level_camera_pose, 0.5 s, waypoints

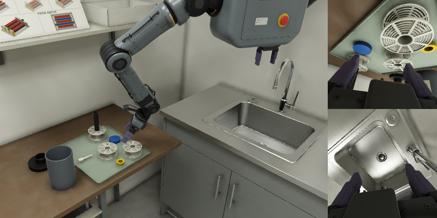R 587 517 1561, 0 100 0, 93 0 37, 94. L -155 796 1207, -57 82 3, -5 0 -100, 94. Base. Camera 888, 2 47 88, 100 -4 0
R647629640500600500593500537094 L461699552443582503495500400094 B500500500

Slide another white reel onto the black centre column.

L475704543443582499501500400094
